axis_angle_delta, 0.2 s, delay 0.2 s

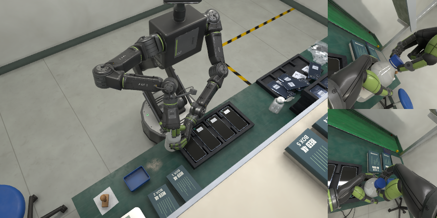R 469 -359 206, 0 1 -100, 87 -49 -1, 25, tips 15 28 124, 24 69 125, 7 66 124, -10 42 57, -22 42 51. L 467 -380 135, -26 -96 -9, -97 26 0, 63, tips 16 2 125, 20 -77 125, 4 -76 126, -13 -81 122, -28 -85 109. Camera 856 -711 1129, -46 34 -82, 58 81 2

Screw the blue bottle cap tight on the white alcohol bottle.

right position: 0.0 0.0 0.1; rotation: -0.51 -0.84 -0.18 0.1; gripper: 1.0; thumb: 0.3 2.2 -0.7; index: -0.1 -1.4 -0.4; middle: 0.0 -0.7 -0.3; ring: -0.1 0.1 -0.1; little: 0.0 0.0 0.0
left position: 0.1 0.1 -0.1; rotation: 0.71 -0.36 0.61 0.2; gripper: 9.6; thumb: -0.1 1.1 -0.2; index: 0.1 -3.0 -0.1; middle: 0.0 -3.1 -0.1; ring: 0.1 -2.6 0.0; little: 0.0 -1.9 -0.7
